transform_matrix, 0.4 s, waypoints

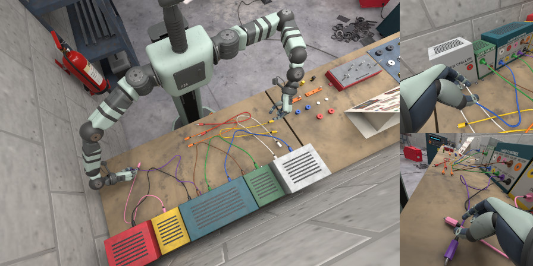R 296 -479 43, -45 34 -83, 56 83 4, 12, tips 13 22 104, 13 57 105, 5 37 62, -8 34 55. L 415 290 252, -5 -59 -81, -100 9 -1, 12, tips 12 -22 104, 13 -57 105, 6 -36 62, -8 -34 55. Base. Camera 655 -132 1092, -35 8 -93, 41 91 -8
right matrix: -0.695 0.563 -0.447 0.296 0.449 0.825 0.342 -0.479 0.562 0.038 -0.827 0.043; gripper: 0.012; thumb: 0.013 0.022 0.104; index: 0.013 0.057 0.105; middle: 0.005 0.037 0.062; ring: -0.008 0.034 0.055
left matrix: -0.075 -0.996 -0.048 0.415 -0.805 0.089 -0.586 0.290 0.588 -0.006 -0.809 0.252; gripper: 0.012; thumb: 0.012 -0.022 0.104; index: 0.013 -0.057 0.105; middle: 0.006 -0.036 0.062; ring: -0.008 -0.034 0.055
base: 0.000 0.000 0.000

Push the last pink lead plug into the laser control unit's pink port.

right matrix: -0.695 0.563 -0.447 0.294 0.449 0.825 0.343 -0.472 0.562 0.038 -0.827 0.036; gripper: 0.013; index: 0.013 0.056 0.105; middle: 0.006 0.037 0.062
left matrix: -0.065 -0.997 -0.042 0.415 -0.803 0.077 -0.590 0.291 0.592 -0.005 -0.806 0.252; gripper: 0.013; index: 0.013 -0.058 0.105; middle: 0.006 -0.037 0.062
